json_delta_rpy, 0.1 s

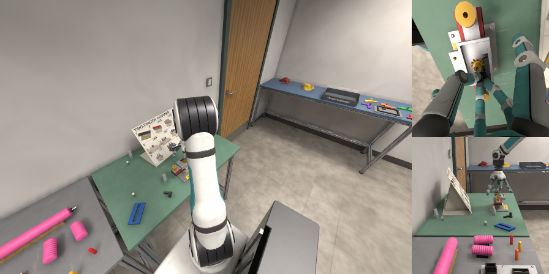R 455 -308 114, 2 1 -100, 34 -94 0, 9, tips 0 -11 146, 90 -29 145, 7 10 146, -8 10 146, -94 -30 144. Base. Camera -7 116 771, 47 -62 -63, -80 -60 0

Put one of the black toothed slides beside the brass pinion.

{"arm": {"grip": 0.06, "thumb": {"thumb_x": 0.0, "thumb_y": -1.6, "thumb_z": 0.5}, "middle": {"middle_x": 0.6, "middle_y": 1.1, "middle_z": 0.5}, "ring": {"ring_x": -0.5, "ring_y": 1.6, "ring_z": 0.5}}}
